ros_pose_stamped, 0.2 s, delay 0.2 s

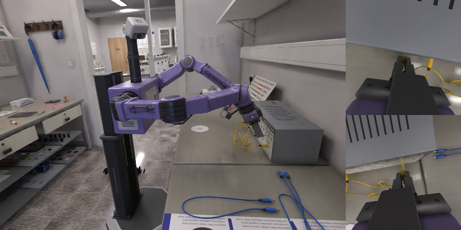R 670 -156 114, 43 2 -90, 4 -100 0, 11. L 675 150 63, 41 3 -91, 5 -100 -1, 11. Base. Camera 451 -1011 486, -19 93 -31, 98 18 -6
right_pose: {position: {x: 0.6695, y: -0.1560, z: 0.1139}, orientation: {x: -0.975, y: -0.018, z: -0.220, w: 0.006}}
right_gripper: {position: 0.0111}
left_pose: {position: {x: 0.6750, y: 0.1500, z: 0.0629}, orientation: {x: -0.978, y: -0.022, z: -0.209, w: 0.009}}
left_gripper: {position: 0.0115}
base: {forward: 0.0000, left: 0.0000, turn_left: 0.000}

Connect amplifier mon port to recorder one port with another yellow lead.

right_pose: {position: {x: 0.6704, y: -0.1562, z: 0.1131}, orientation: {x: -0.975, y: -0.018, z: -0.220, w: 0.006}}
right_gripper: {position: 0.0005}
left_pose: {position: {x: 0.6927, y: 0.1500, z: 0.0627}, orientation: {x: -0.977, y: -0.021, z: -0.214, w: 0.007}}
left_gripper: {position: 0.0005}
base: {forward: 0.0000, left: 0.0000, turn_left: -0.001}
